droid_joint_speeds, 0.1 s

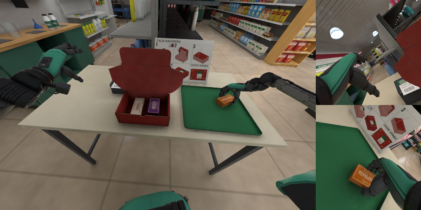R joints 53 74 -48 68 99 -50 -32, 557 -534 834, 1 1 -100, 97 25 1, 63, tips 15 8 124, 21 85 125, 4 86 125, -12 86 122, -28 87 109. L joints 33 56 -20 119 13 -29 48, 624 223 1060, 79 -21 -58, -57 14 -81, 96, tips 15 12 123, 21 -106 124, 4 -106 125, -12 -107 122, -28 -104 102. Torso joints 215. Base. Camera 155 -16 1266, 68 -14 -71, -18 -98 3

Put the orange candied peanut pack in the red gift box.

[-0.01, -0.02, 0.00, -0.02, 0.00, 0.01, -0.01, 0.36, 0.000, 0.000, 0.000, 0.000, 0.013, 0.000, 0.000, 0.021, 0.000, 0.000, -0.009, 0.000, 0.000, 0.000, 0.000, 0.00, 0.00, 0.00, 0.00, 0.00, 0.00, 0.00, 0.00, 0.000, 0.000, 0.000, 0.000, 0.000, 0.000, 0.000, 0.000, 0.000, 0.000, 0.000, 0.000, 0.000, 0.000, 0.000, 0.000, 0.000, 0.000, 0.00]
